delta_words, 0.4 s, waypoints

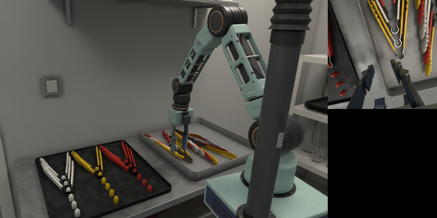R 81 514 1034, -1 100 1, 85 0 53, 50. Base. Camera 614, 1 31 95, 100 -3 0

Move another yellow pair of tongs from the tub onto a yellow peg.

R right 55 down 19 away 29 tipaway 0 B500500500
